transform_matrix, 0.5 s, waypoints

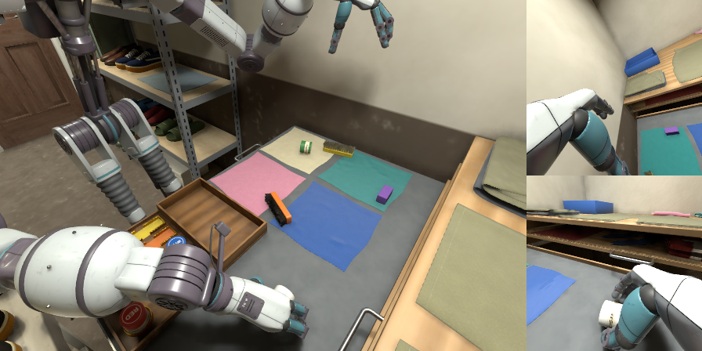R 702 -181 36, 3 49 -87, 100 -7 0, 66, tips 21 15 153, 30 101 154, 5 101 154. L 634 427 420, 17 4 -98, -96 -22 -18, 119, tips 21 14 152, 30 -130 154, 6 -130 154. Base. Camera 804 -412 606, -39 66 -64, 87 50 -2
right matrix: 0.062 0.998 0.035 0.702 0.869 -0.071 0.489 -0.181 0.490 0.000 -0.871 0.036; gripper: 0.066; thumb: 0.021 0.015 0.153; index: 0.030 0.101 0.154; middle: 0.005 0.101 0.154
left matrix: 0.227 -0.959 0.172 0.634 -0.974 -0.223 0.044 0.427 -0.004 -0.178 -0.984 0.420; gripper: 0.119; thumb: 0.021 0.014 0.152; index: 0.030 -0.130 0.154; middle: 0.006 -0.130 0.154
base: 0.000 0.000 0.000

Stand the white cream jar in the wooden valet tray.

right matrix: 0.070 0.998 -0.007 0.702 0.992 -0.070 -0.103 -0.171 -0.103 0.000 -0.995 0.036
left matrix: 0.227 -0.959 0.172 0.634 -0.974 -0.223 0.043 0.427 -0.003 -0.178 -0.984 0.420
